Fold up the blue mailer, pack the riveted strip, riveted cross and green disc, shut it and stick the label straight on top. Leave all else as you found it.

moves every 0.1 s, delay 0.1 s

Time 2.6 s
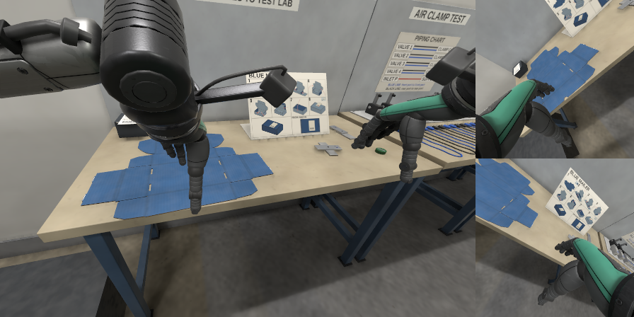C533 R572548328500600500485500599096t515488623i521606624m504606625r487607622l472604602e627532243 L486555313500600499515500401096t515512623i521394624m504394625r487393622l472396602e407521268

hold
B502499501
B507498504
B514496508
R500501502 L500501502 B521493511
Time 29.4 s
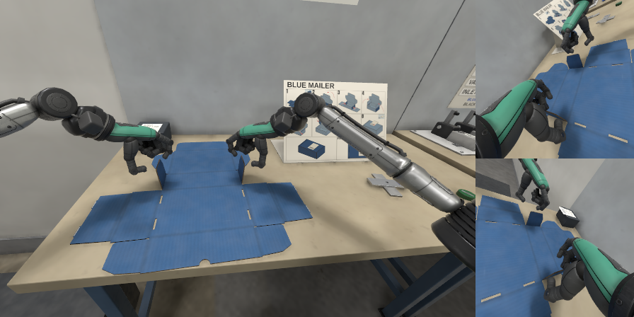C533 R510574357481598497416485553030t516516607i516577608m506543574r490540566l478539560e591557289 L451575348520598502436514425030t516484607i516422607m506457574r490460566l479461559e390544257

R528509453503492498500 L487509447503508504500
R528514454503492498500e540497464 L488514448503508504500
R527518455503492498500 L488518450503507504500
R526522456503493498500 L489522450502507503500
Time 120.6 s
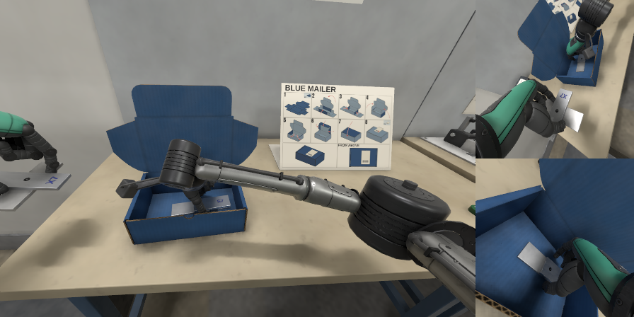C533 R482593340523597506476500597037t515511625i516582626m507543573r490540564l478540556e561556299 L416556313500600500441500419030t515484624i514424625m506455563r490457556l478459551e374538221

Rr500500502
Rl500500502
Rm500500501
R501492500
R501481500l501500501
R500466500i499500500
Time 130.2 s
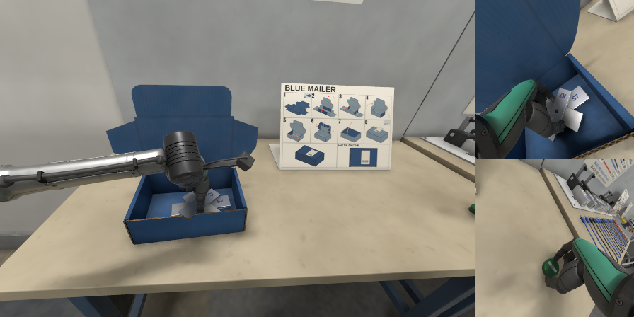C533 R676593339500600500574500567021t515523624i515572625m507545563r490543556l478541551e627541244 L482591337500600500515500401030t514484624i514424625m506455563r490457556l478459551e408540273

L500499500
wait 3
R500490500 L500500499t500481496i503520496
R500479500 L499501499t500492499i501508499
R500466500 Lt500501500i500499500
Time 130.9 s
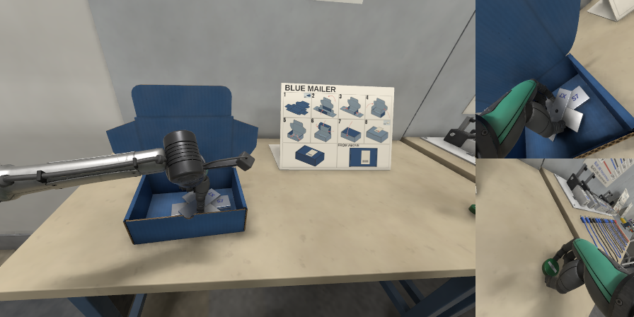C533 R676593339500600500574500567021t515523624i515572625m507545563r490543556l478541551e627541244 L482591337500600500515500401030t514484624i515424625m506455563r490457556l478459551e408540273

R498459500 Lt500501500
R489459500500499500500t499508498 Lt500502500i500498500
R477466499500497500500t499509498i502491498 L500499500t500503500i500498500
R459477498500494500500t499508498 L500489500t500505500i500496500m500500501r500500501
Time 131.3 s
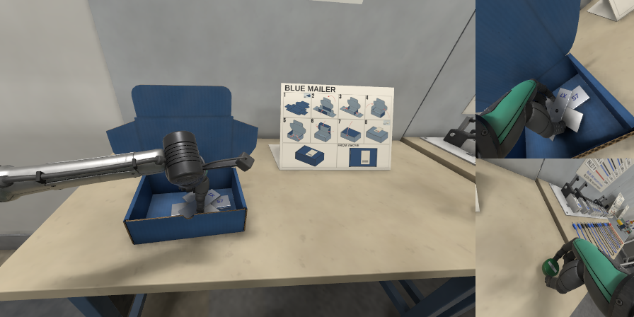C533 R675578339500600500573500568021t515523624i515572625m507545563r490543556l478541551e627540244 L482591337500600500515500401032t515485624i515422625m506455563r490457556l478459551e408541272

R445487497500493500500t501510498i502490498 L500477500t500511500i500489500m500501505r500501502l500501504
R434494496500492501500t501513498i501488498 L500464500t500512500i500488500m500501506r500502506l500501503
R430497496500491501500t502515496i501486497 L498457499t500508500i500492500m500500506r500501504l501503504
R428498496500490501500t502517496i501484496 L491456498500501499500t500503500m500500506r500503504l501501504e494481494
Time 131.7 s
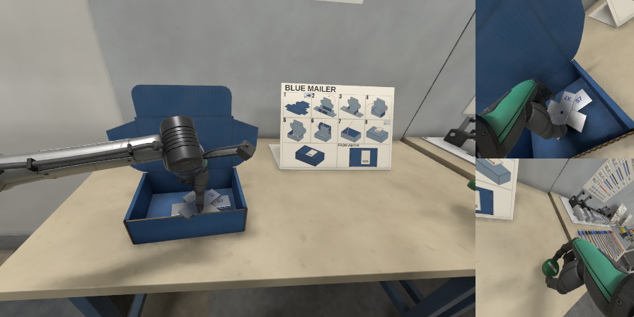C533 R655571339501600500567499574020t514523624i516572625m507545563r490543556l478541551e628536236 L482584337500600500515500401046t515495624i515412625m506456567r490458558l478460554e408538272

R428498497500490501500t503519495i502481495 L481460496500502497500m500501505r500502504l501501504e484483487
R427497497500491501500i502480495 L466471492499503495500t500499500m500501504
R427497496500491501500 L453481489499503494500l500500502
R427497496499491501500t502519495 L445488488499504493500r500500502
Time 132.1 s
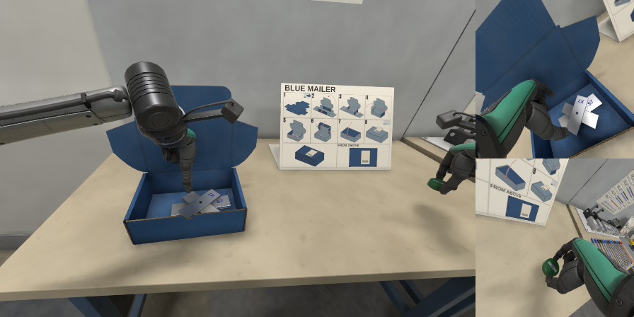C533 R626570338501600501557499582020t514524624i515572625m507545563r490543556l478541551e628534234 L475568335503600500513499401050t515498624i515409625m506457573r490461564l479461558e402532267

R427497497499490501500 L443489488499504493500r500499501
R427498497499490501500 L443490488499504493500r500499501e464506454
R428498497500491501500 L444490488499504493500r500499501e469505453
R429497497500491501500 L444490488499504493500e475505455
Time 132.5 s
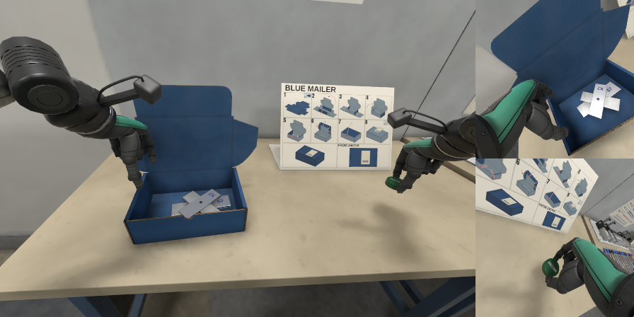C533 R597569336501600500546500589020t515524624i515572625m507545563r490543556l478541551e627538241 L453563331513599498508497400049t515497624i515409625m506457574r490460565l479461559e386535251

R429496497500491501500e485520544 L444490488499504493500
R428497496500490501500 L444491488499504492500
R428497496500490500500 L444491488499504492500
R428497496500491500500 L444489488499505493500
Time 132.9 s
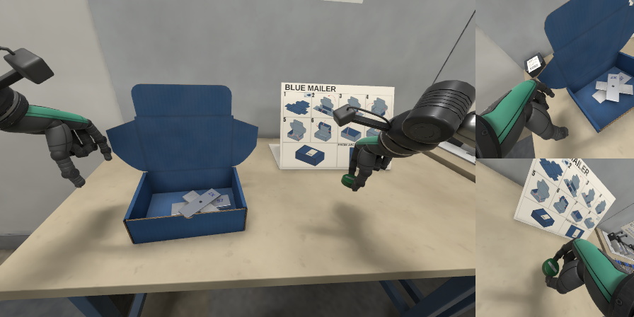C533 R569568335500600501534500594020t515524624i515572625m507545563r490543556l478541551e622546258 L431559326524597496502496400049t515497624i515409625m506457574r490460566l479461559e377538233

R429497497500491500500 L444490487499505493500
R429497496500491501500e456510546 L444490487499504493500
R429497496500491501500e454503542 L447491488499504493500
R429497496500491501500t502517496i503483496e454493537 L466493493
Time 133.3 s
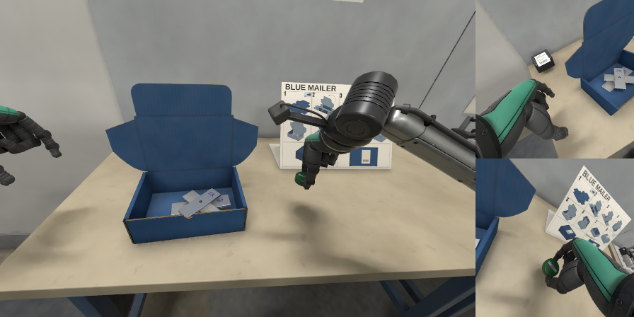C533 R540567334500600500522500598020t515524624i515572625m507545563r490543556l478541551e607552279 L408555321533594493495495400049t515497624i515409625m506457574r490460566l479461559e374539222

R429498496500490500500t502520495i503481495e453485533 L487498497500501498500
R430497497500490500500e451481529
R430497496500491500500e447487525
R430498496500491501500e444492520
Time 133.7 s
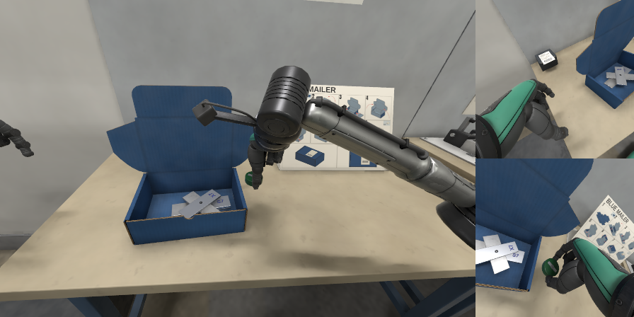C533 R511567333500600500509500600020t515524624i516572625m507545563r490543556l478541551e587548293 L400554320537592493493495400049t515497624i515409625m506457574r490460566l479461559e374539220

R429497496501491501500e443493515
R429497497501491501500e442493510
R429497496501490501500e442490506
R429497497500490501500e445481501
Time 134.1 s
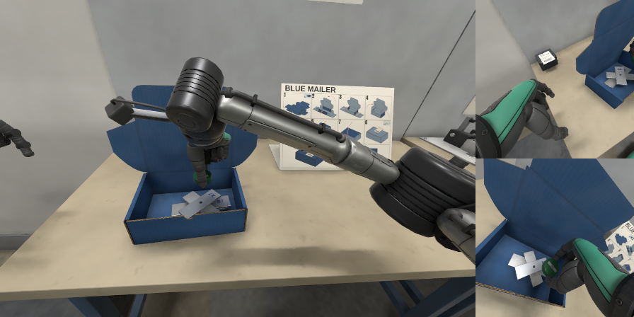C533 R482566332501600500497500600019t515524624i516572625m507545563r490543556l478541551e564544300 L400554320537593493493495400049t515497624i515409625m506457574r490460566l479461559e374539220

R435498497500491501500e448482496
R458497498e466489495
R483498499
hold
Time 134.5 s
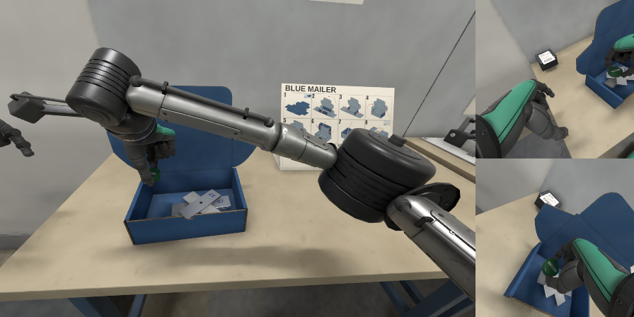C532 R457565331501600499485501599019t515524624i516572625m507545563r490543556l478541551e544538299 L400554320537593493493495400049t515497624i515409625m506457574r490460566l479461559e374539220

R502500502t502513497i500487497
Rt502507499i500493499l500501500
hold
hold
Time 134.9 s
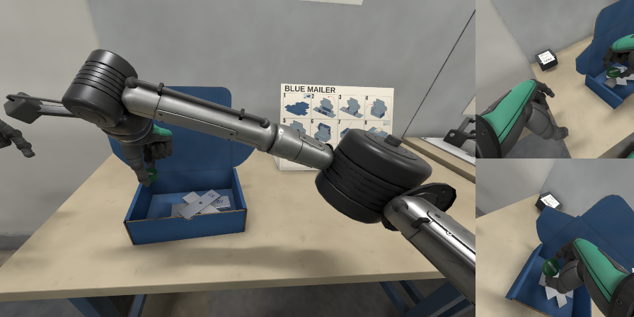C532 R457565331499600500485500599020t515523624i515572625m507545563r490543556l478542551e543539299 L400554320537593493493495400049t515497624i515409625m506457574r490460566l479461559e374539220

L499499499
hold
hold
hold
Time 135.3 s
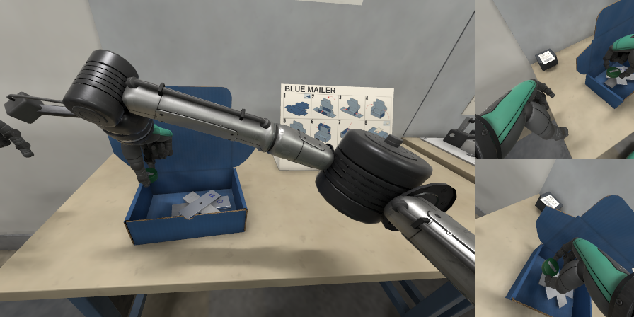C532 R457565331499600500485500599021t516523624i515572625m507545563r490543556l478542551e543539299 L400554320537593493493495400049t515497624i515409625m506457574r490460566l479461559e374539220

R501518499500499500500
R502536498
R502546497t500509498i501491498
R500542498t500508498i501492499e505518501
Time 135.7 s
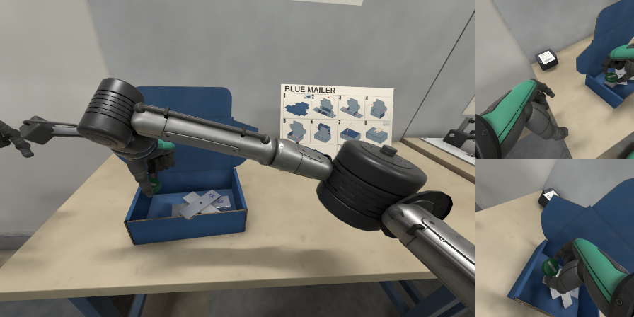C532 R457574331499600500485500599021t516523624i515572625m507545563r490543556l478542551e544542300 L400554320537593493493495400049t515497624i515409625m506457574r490460566l479461559e374539220

R500537499
R500530499
R500522500
R501517499
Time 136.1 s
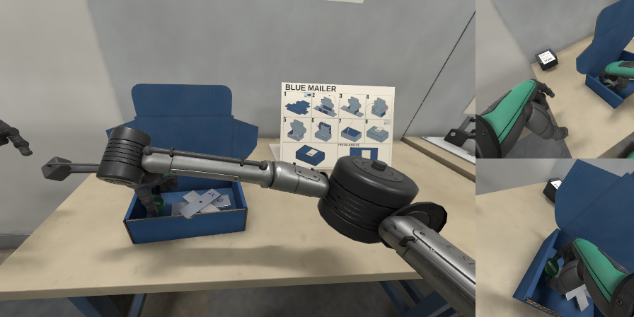C533 R457588330500600500485500599021t516523624i515573625m507545563r490543556l478542551e546549299 L400553319537593493493495400049t515497624i515409625m506457574r490460566l479461559e374539220

R501509500
hold
R500500500
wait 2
Rt500504499i500496499 Lt500505500i500494500
Rt499500500i500499500 Lt501511500i501490500
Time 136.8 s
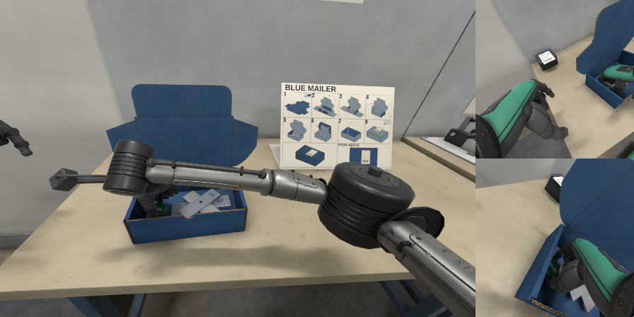C533 R457591331499600500485500599021t516523624i515573625m507545563r490543556l478542551e546551299 L400553319537593493493495400049t515497624i515409625m506457574r490460566l479461559e374539220

Rt500499500i500501500 Lt501514499i501487499
Rt500498500i500502500 Li501491498
Ri500502500 Lt500505499
Rt500497500i500503500
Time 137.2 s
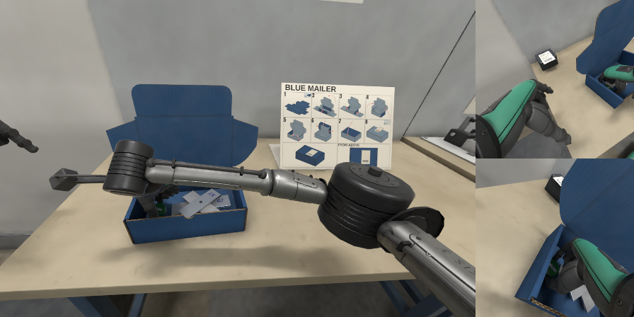C533 R457591330499600500485500599023t515521624i515574626m507545563r490543556l478542551e546551299 L400553319537593493493495400069t515511624i515397625m506457574r490460566l479461559e374539220

Rt500491500i500508500m500499504r500498504l501498502
Rt500491500m500498507r500499503l500499503
Rm500498507r500498507l501498506
Rm500500506r500500504l500499503
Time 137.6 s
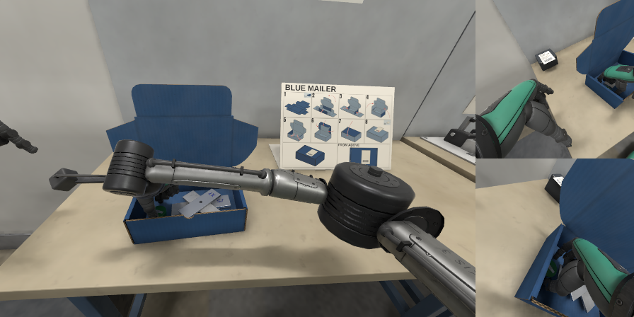C533 R457591330499600500485500599033t515514624i515581626m507543566r490542558l478541553e546551299 L400553319537593493493495400070t515512623i516399625m506457574r490460566l479461559e374539220

Rt500498500m500501505r500500504l501498504
Rr500500502l500499503
hold
Rr500500502
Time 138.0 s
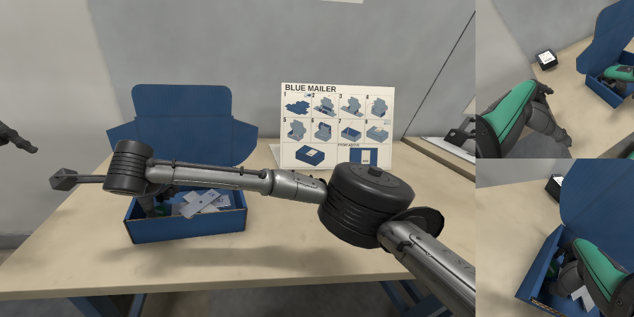C533 R457591330499600500485500599037t515511624i515582625m507543573r490541563l479539558e546551299 L400553319537593493493495400070t515512623i516399625m506457574r490460566l479461559e374539220

R500499500r500500502l500500501
hold
R500493500r500499501 L504499501
R500484500 L510497503500500499500
R500472500 L515495505500500497500
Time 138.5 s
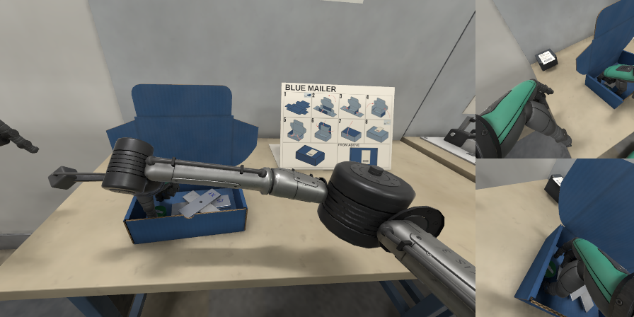C533 R457590331500600500485500599038t515511624i515583625m507544574r490541566l478539559e546551299 L401553320537592493493495400070t515512623i516399625m506457574r490460566l479461559e374539220

R500464500e498481501 L516495506500500497500
R503459500500498500500 L516495506500500497500
R509458500500496499500 L515495506500500497500
R511467500500495499500 L513496504
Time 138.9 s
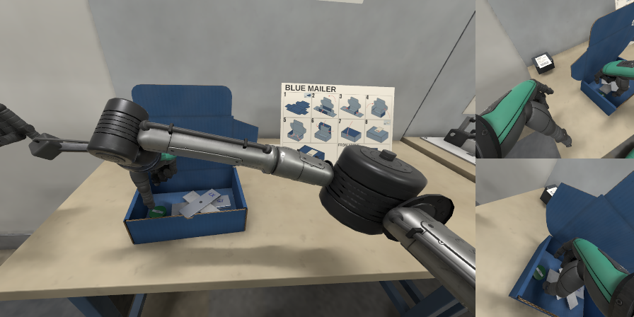C533 R458576331499600500483500599038t515511624i515583625m507544574r490540566l478539559e546544300 L407551322541591492492495400070t515512623i516399625m506457574r490460566l479461559e374539223

R507483500 L507498502
hold
R499500500
hold
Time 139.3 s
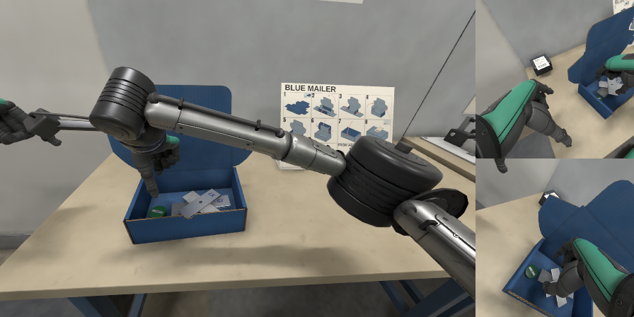C533 R460569331500600500479500598038t515511624i515583625m507544574r490540566l478539559e548541300 L409551323542590492492495400070t515512623i516399625m506457574r490460566l479461559e375539225

R503499500500498500500t500498500i500503500 L501499500
R522499501500490500500t500492500i500508500 L507498502500500499500
R542498504500480500500t500487500i500514500 L513496504500499497500
R557498506500472500500t500484500i500516499e573510495 L517495506e502496507
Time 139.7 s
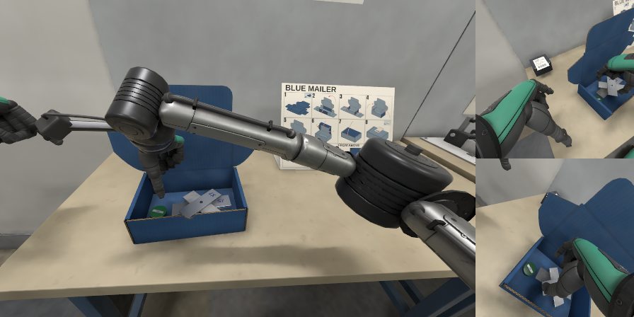C533 R466569331500600500471500596044t515506624i515588626m507544574r490540566l478539559e552542300 L411550324543590492493495400070t515512623i516399625m506457574r490460566l479461559e375539225

R562499505500469500500t500484499i500515498e576510487 L517494506500500497500
R563499504499468500500 L516495506500500497500
R563499504499468500500 L515496506499500497500
R563499505499468499500 L515496506499500497500
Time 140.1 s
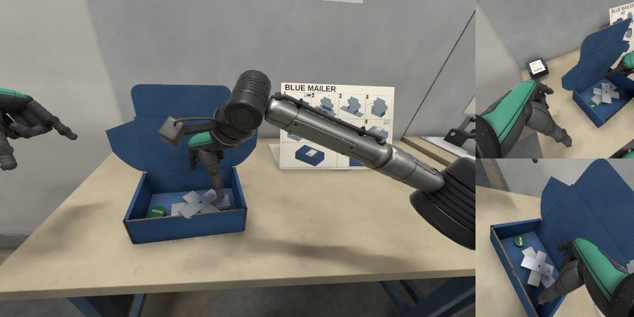C533 R489568333500600500434500575071t515489623i515605624m507544574r490540566l478539559e581546296 L418548326547588492493495400070t515512623i516399625m506457574r490460566l479461559e375538228

R559499505500471500500 L514495506500500497500
R539499503499481500500 L510497503
R516500501499492500500
hold
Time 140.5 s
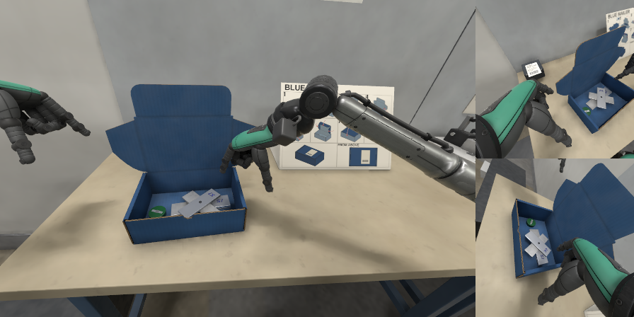C533 R509568334499600501413499549072t515488623i515605624m507544574r490540566l478539559e599549285 L423547328549587492493495400070t515512623i516399625m506457574r490460566l479461559e376538231

hold
R500499500500500500500
hold
hold
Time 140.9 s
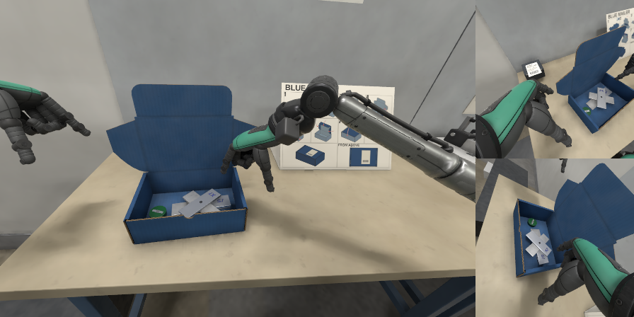C533 R509568334500600500413500548072t515488623i515605624m507544574r490540566l478539559e599550285 L423547328550587492493495400070t515512623i516399625m506457574r490460566l479461559e376538231

L501499500
hold
R500500500
hold
L500500500
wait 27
R500516500 L498511509502497493500
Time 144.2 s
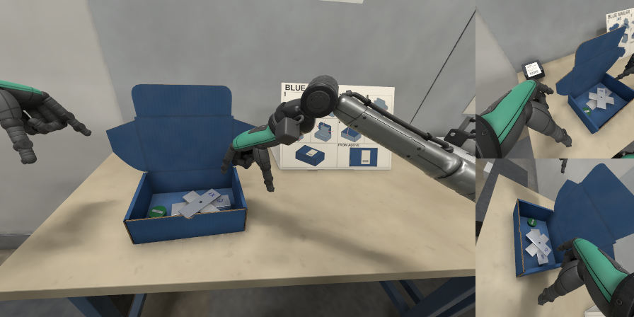C533 R509568334500600500413499548072t515488623i515605624m507544574r490540566l478539559e599550285 L423547328549587492493495400070t515512623i516399625m506457574r490460566l479461559e376538231

R499531500 L496523518503495487500
R498539500e504511495 L498529522503495487500
R496533500 L505524521503497490500
R496527500 L514519519
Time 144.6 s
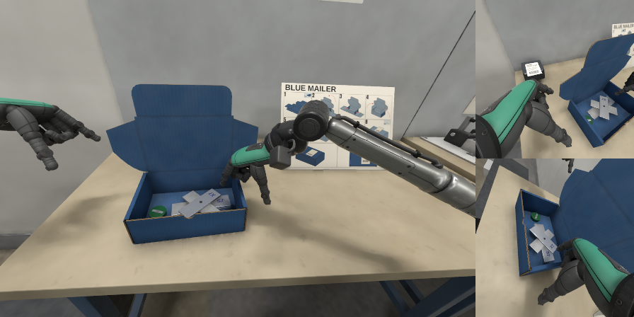C533 R508580334500600500413500549072t515488623i515605624m507544574r490540566l478539559e600553284 L423555335562579497497499400070t515512623i516399625m506457574r490460566l479461559e376541231

R495521500500499500500 L518516515501499498500
R497513500 L521510500
L519506485
R500510499m499501504 L515502473
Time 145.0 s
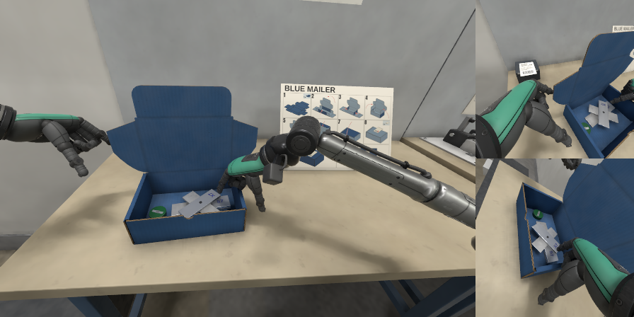C532 R506585335499600502412498548071t515488623i515605624m507543570r490540566l478539559e600555284 L430561338564577499498500400070t515512623i516399625m506457574r490460566l479461559e377544235

L513500468i500495498
L517500470i500495498
Rm499501505 L523500475i500495498
Rm499501506 L528500484i500495498
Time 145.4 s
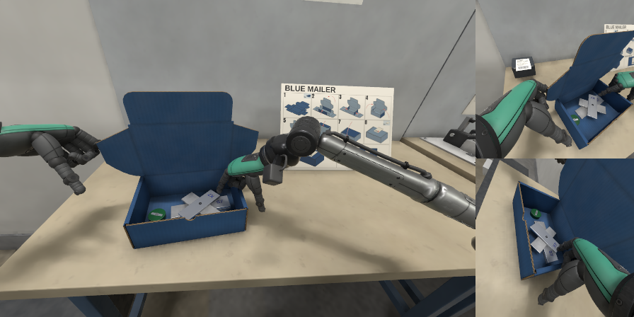C532 R506585335499600502412498548071t515488623i515605624m506543570r490540566l478539559e600556284 L436561326564577500499501400070t515512623i515397624m506457574r490460566l479461559e375543225

L533500493499500500500e501496505
Rm500501507 L537499505497498500500i502497499
L538497514494496500500i504498500
Rm500501508 L536498523492495499500i506498500
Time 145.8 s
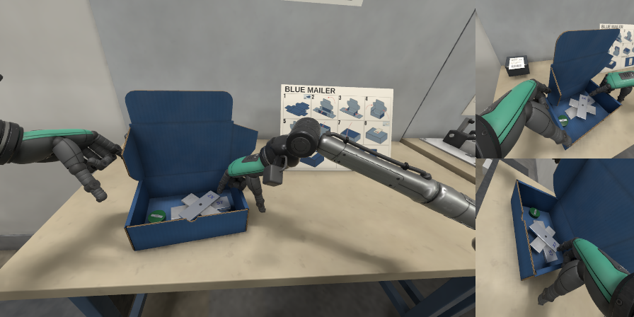C532 R507585336499600502412498548071t515488623i515605624m506542571r490540566l478539559e600556285 L448561324564577501503499400073t515512623i511392622m506457574r490460566l479461559e375542226

L531497530492494499500i507500501
R500509499498500499500m500502509 L522497533493495499500i506500501
Rm500502509 L513497532495496499500e516494534
Rm500503509 L506499525497497500500i502499500
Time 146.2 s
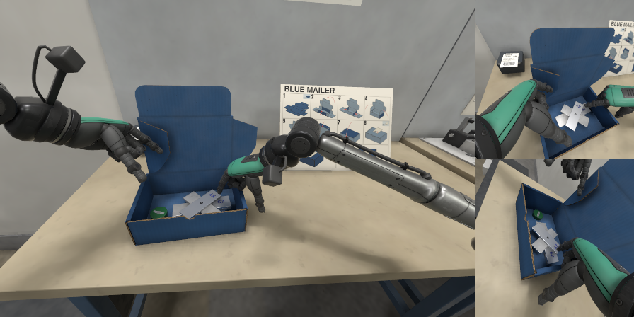C532 R506585335499600502412498548071t515488623i515605624m506542572r490540566l478539559e600556284 L459559335565576498510488401072t515512623i517394624m506457574r490460566l479461559e380542242

R500510500 L500500515500499500500
Rm500504509 L492504496508507501500i500497499
L483507479514514501500
Rm499504509 L469507467511511501500
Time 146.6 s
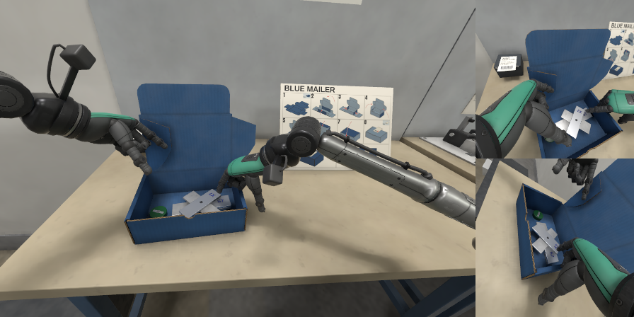C532 R506584335498600502412497548071t515488623i515605624m507542573r490540566l478539559e600556284 L458560337564577498506493400071t515512623i518395624m506457574r490460566l479461559e382541246

R500507500m499504509 L461504464505506502500i499497499
R503492500 L466501464502509509500i498498499
R505475501497501499500m499504509 L479500466502516517500i498501500
R511461505496505502500 L493504478504521521500i498502500
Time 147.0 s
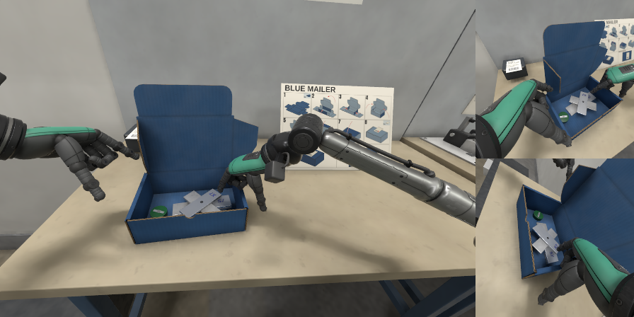C533 R507582334499600501412499548072t515488623i515605624m506545580r490540566l478539559e600555284 L445561322558581497493501400073t515512623i517393623m506457574r490460566l479461559e375543227

R516455507493510505500m500499496 L502510492506523522500
R524458512489518509500m500498494 L507516504507523521500
R529461516486524512500m500498494e513487491 L509518509508523520500e507499524
R532463519484527514500m500498496e514488489 L510520510509523519500
